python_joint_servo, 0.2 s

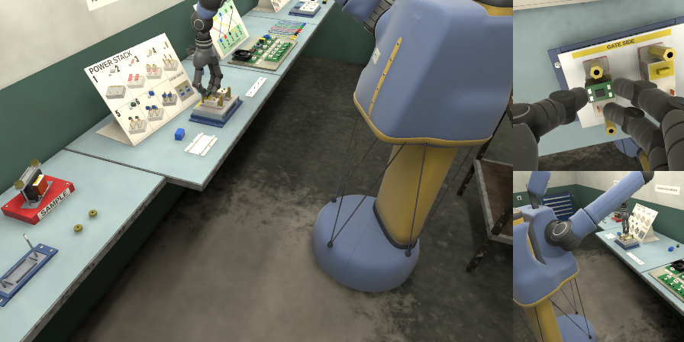R joints 122 24 -123 99 -68 26 -66, 787 -115 935, -2 -3 -100, -68 -74 3, 20, tips 0 -22 177, 15 23 178, -15 16 177. Torso joints 561. Base. Camera 751 1184 1579, -10 -77 -63, -99 11 3
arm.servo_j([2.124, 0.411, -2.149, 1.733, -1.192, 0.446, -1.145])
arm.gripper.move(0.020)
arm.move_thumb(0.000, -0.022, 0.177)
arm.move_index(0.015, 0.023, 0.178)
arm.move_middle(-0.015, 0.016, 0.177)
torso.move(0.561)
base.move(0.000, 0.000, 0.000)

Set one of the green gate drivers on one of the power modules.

arm.servo_j([2.120, 0.405, -2.152, 1.732, -1.194, 0.441, -1.143])
arm.gripper.move(0.005)
arm.move_thumb(0.000, -0.017, 0.175)
arm.move_index(0.015, 0.016, 0.176)
